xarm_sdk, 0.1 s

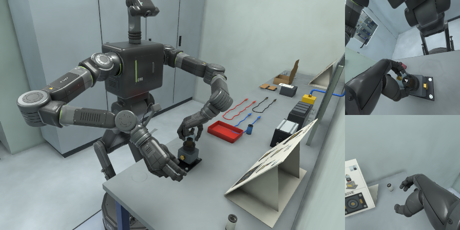R 537 -306 1050, 42 59 -69, 81 -59 -1, 48, tips 15 15 124, 24 78 125, 6 78 125, -10 40 66, -22 39 60. L 420 -67 1001, 1 1 -100, 84 54 1, 41, tips 14 -19 124, 25 -76 125, 5 -74 124, -10 -41 62, -21 -40 55. Base. Camera 844 -752 1516, -55 70 -46, 77 64 6
right.set_servo_cartesian([537.3, -305.9, 1049.8, -179.5, -46.3, 53.7])
right.set_gripper_position(423)
right.move_thumb(15.1, 15.5, 124.2)
right.move_index(23.6, 78.2, 125.4)
right.move_middle(6.0, 78.2, 125.2)
right.move_ring(-9.9, 40.4, 65.8)
right.move_little(-21.6, 39.4, 59.6)
left.set_servo_cartesian([419.6, -66.8, 1000.6, 179.2, -0.2, 122.8])
left.set_gripper_position(363)
left.move_thumb(13.6, -19.3, 124.2)
left.move_index(24.8, -76.3, 125.3)
left.move_middle(5.4, -74.3, 124.5)
left.move_ring(-9.7, -40.6, 61.7)
left.move_little(-20.8, -40.0, 55.4)
base.move(0.0, 0.0, 0.0)

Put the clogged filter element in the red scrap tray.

right.set_servo_cartesian([536.8, -306.2, 1049.9, -179.4, -46.3, 53.6])
right.move_thumb(15.3, 15.8, 124.3)
right.move_index(23.6, 77.5, 125.5)
right.move_middle(5.9, 78.0, 125.3)
right.move_ring(-10.0, 40.7, 65.9)
right.move_little(-21.4, 39.4, 59.6)
left.set_servo_cartesian([419.4, -65.8, 1002.5, 179.6, 0.1, 151.8])
left.set_gripper_position(230)
left.move_thumb(19.0, -53.7, 113.1)
left.move_index(21.8, -56.3, 121.3)
left.move_middle(5.3, -58.4, 119.6)
left.move_ring(-9.7, -40.6, 58.6)
left.move_little(-20.8, -40.0, 53.4)
